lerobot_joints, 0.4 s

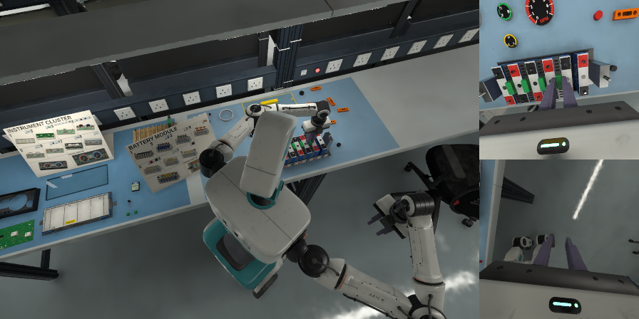R joints 103 75 -70 121 -70 115 66, 331 -337 1063, 1 0 -100, -25 -97 0, 33. L joints 83 15 -84 57 82 -90 103, 591 121 862, 0 0 -100, 88 -47 0, 14. Torso joints 335. Base. Camera -169 -176 2004, 32 37 -87, 72 -69 -3
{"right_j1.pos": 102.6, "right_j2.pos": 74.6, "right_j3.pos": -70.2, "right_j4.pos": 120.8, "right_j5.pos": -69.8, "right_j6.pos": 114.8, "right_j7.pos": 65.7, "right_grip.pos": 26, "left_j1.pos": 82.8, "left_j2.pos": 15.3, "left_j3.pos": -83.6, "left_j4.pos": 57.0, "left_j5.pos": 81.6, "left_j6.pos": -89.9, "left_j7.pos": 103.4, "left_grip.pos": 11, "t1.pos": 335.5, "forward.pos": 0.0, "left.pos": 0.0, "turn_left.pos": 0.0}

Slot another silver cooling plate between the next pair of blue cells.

{"right_j1.pos": 102.6, "right_j2.pos": 74.6, "right_j3.pos": -70.3, "right_j4.pos": 120.8, "right_j5.pos": -69.8, "right_j6.pos": 114.8, "right_j7.pos": 65.7, "right_grip.pos": 26, "left_j1.pos": 82.4, "left_j2.pos": 15.2, "left_j3.pos": -83.7, "left_j4.pos": 57.0, "left_j5.pos": 81.2, "left_j6.pos": -89.5, "left_j7.pos": 103.4, "left_grip.pos": 23, "t1.pos": 335.5, "forward.pos": 0.0, "left.pos": 0.0, "turn_left.pos": 0.0}
